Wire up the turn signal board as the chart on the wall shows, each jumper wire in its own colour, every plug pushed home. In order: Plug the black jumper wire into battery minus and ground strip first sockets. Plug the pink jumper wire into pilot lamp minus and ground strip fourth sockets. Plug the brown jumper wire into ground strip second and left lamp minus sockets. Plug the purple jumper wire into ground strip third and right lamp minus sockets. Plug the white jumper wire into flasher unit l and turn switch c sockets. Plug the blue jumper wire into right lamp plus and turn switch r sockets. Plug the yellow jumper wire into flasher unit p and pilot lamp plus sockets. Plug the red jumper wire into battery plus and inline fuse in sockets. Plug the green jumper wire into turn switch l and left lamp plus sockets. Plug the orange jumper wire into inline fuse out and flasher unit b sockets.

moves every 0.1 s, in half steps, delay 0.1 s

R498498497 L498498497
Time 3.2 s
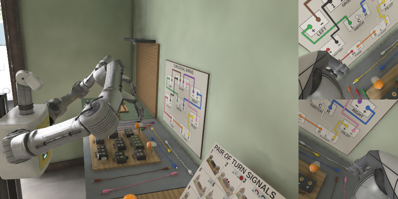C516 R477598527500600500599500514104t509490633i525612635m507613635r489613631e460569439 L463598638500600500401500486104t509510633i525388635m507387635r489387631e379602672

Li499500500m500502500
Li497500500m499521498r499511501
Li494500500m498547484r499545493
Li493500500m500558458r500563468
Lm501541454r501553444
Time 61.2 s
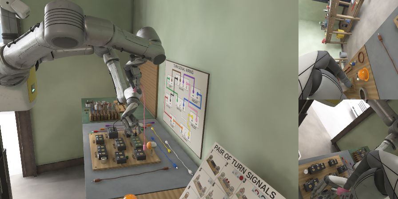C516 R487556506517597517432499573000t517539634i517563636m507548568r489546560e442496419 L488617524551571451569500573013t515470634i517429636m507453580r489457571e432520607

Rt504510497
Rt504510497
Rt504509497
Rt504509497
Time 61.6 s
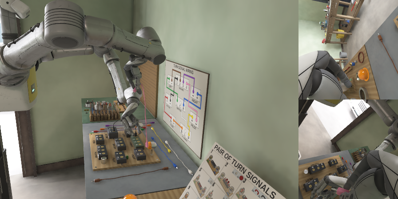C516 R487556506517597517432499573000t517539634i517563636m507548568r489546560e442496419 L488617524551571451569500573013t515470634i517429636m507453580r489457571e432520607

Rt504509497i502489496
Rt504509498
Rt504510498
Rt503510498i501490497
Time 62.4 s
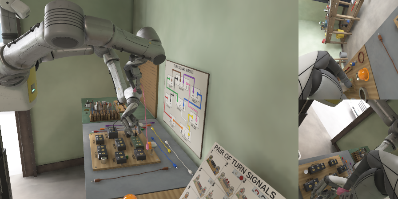C516 R487556506517597517432499573000t517539635i517562636m507548568r489546560e442496419 L488617524551571451569500573013t515470634i517429636m507453580r489457571e432520607

Rt504510497
Rt504510497
Rt504510497
Rt504510497
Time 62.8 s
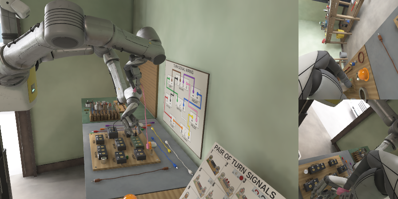C516 R487556506517597517432499573000t517539635i517563636m507548568r489546560e442496419 L488617524551571451569500573013t515470634i517429636m507453580r489457571e432520607

Rt504509497
Rt504509497
Rt504510497
Rt504510497
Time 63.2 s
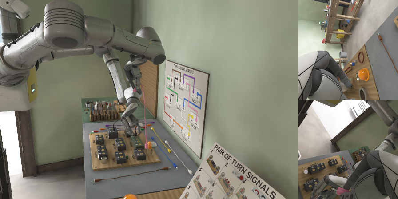C516 R487556506517597517432499573000t517539635i517562636m507548568r489546560e442496419 L488617524551571451569500573013t515470634i517429636m507453580r489457571e432520607

Rt504510497
Rt504510497
Rt504510497
Rt504510497
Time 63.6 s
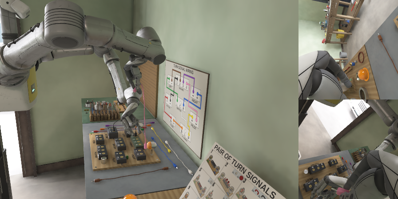C516 R487556506517597517432499573000t517539635i517562636m507548568r489546560e442496419 L488617524551571451569500573013t515470634i517429636m507453580r489457571e432520607

Rt504510497
Rt503510497
Rt503510497
Rt503510497
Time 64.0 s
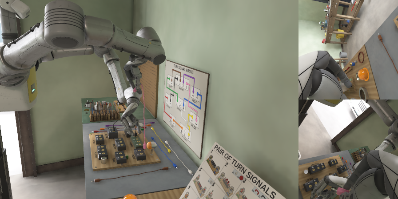C516 R487556506517597517432499573000t517539635i517562636m507548568r489546560e442496419 L488617524551571451569500573013t515470634i517429636m507453580r489457571e432520607

Rt503510497
Rt503510497
Rt503510497
Rt503509497
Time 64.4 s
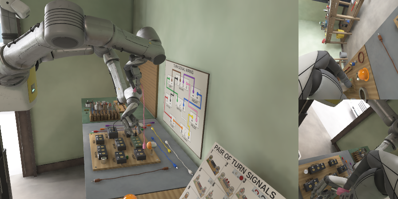C516 R487556506517597517432499573000t517539635i517562636m507548568r489546560e442496419 L488617524551571451569500573013t515470634i517429636m507453580r489457571e432520607

Rt503509497
Rt503509497
Rt503510497
Rt503510497
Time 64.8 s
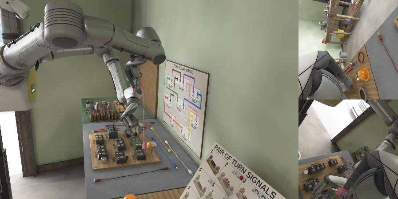C516 R487556506517597517432499573000t517539634i517562636m507548568r489546560e442496419 L488617524551571451569500573013t515470634i517429636m507453580r489457571e432520607

Rt503510497
Rt503510497 L499502498500498500500
Rt503510497 L502510493500494500500
Rt503510497 L509522486499490498500
Rt503510497 L515532479497490500500
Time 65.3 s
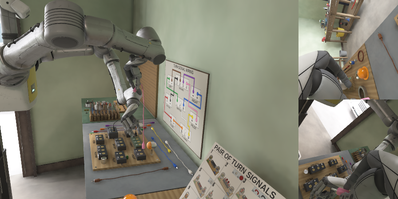C516 R487556506517597517432499573000t517539634i517562636m507548568r489546560e442496419 L489619522553571453566500575013t515470634i517429636m507453580r489457571e432523607

Rt503510497 L519534479497492500500
Rt503510497 L520532480499494498500
Rt503510497i502489496 L518526484
R496498501t503509497 L513522488t500499500
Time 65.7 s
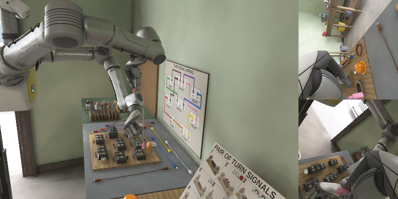C516 R487556506517597517432499573000t517539634i517562636m507548568r489546560e442496419 L494627518555570455563501578013t515470634i517429636m507453580r489457571e434532603

Rt503510497 L508512491t501496500i500504500
Rt503510498 L504508495t501495500i500505500
Rt503510498i501490497 Lt501495500i500505500
Rt503511497 L498500501t500496500i500506500
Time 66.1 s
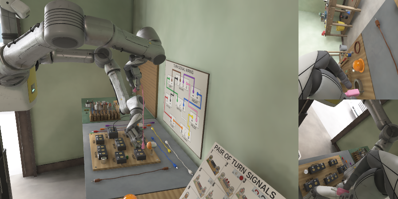C516 R487556506517597517432499573001t516538635i517562635m507548568r489546560e442496418 L496629516555570455563501578006t516466634i517433636m507453580r489457571e434535600

Rt503511497 Lt501496500i501506500
Rt503510497 Lt501496500i501506500
Rt503510497 Lt500498500
Rt503510497 Lt501493498i501508497m500500499r500500499
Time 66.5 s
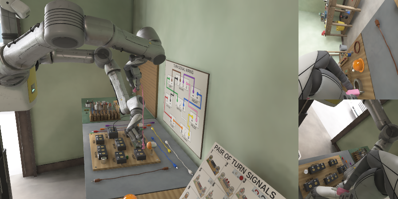C516 R487556506517597517431499573000t517539635i517562636m507548568r489546560e442496418 L496629516555570455563501578001t516463635i517438636m507453580r489457571e434535600

Rt503510497 Lt501486495i502515494m500500496r500500497
R496504505t503510497 L498498507500498500500t502480492i503520491
R493514510502498499500t503510497 L496496515500496500500t502481493m500500496r500500497
R491532519504496495500t503510497 L497496530500492500500t502480493m500500497r500500497
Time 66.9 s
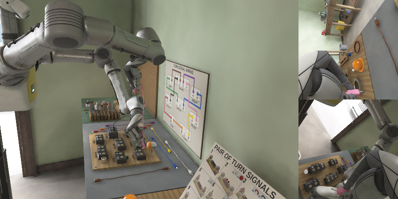C516 R487557507518597518431499573000t517539635i517562636m507548568r489546560e443496419 L496629518556570456562501579000t517462634i517440635m507453576r489457568e434535601

R489548525507496492500t503510497 L499496546501488502500t502480493m500500497r500500497e494494529
R486566535510496490500t503510497 L501496562501484502500t502480493m500500497r500500497e492492540
R482582540513494488500t503511497i502488496e520536507 L502496573501482502500t502480493m500500497r500499497
R480594544515492487500t503513496i502486495 L500496582501480502500t502480493m500500497r500499497
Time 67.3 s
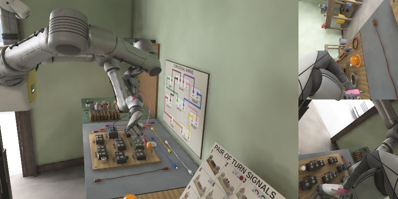C516 R485571514523594524429499570000t517539635i517562636m507548568r489546560e445502419 L497629529560571462553501585000t517462634i517440635m507453573r489456564e431533611

R481598549515492487500t504515495i503484494 L500494584501478502500t502480493m500500497r500499497
R481602549517492485500t504517494i503482493 L501496586501476502500t502480493m500500497
R481602549517492485500t504519493i503481492 L503496585501476502500t502480493m500499497r500499498
R482600546517492485500t504520492i504479491 L501496586502478503500t502480493
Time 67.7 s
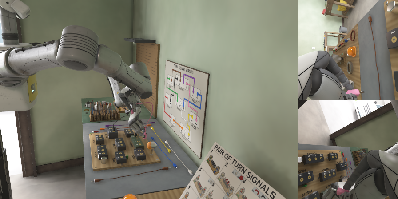C516 R482592524530588536425499566000t517539635i517562636m507548568r489546560e451515421 L498628548564572473538500592000t517462634i517440635m507452569r489455561e425534627

R480600547517492485500 L501494586502478503500t502480493r500498499
R480600547517492485500 L502496583501476502500t502480493
R481600549516492488500t504520493 L502498583501476502500t502480493
R480598544515492489500 L497504577500480503500t502480493
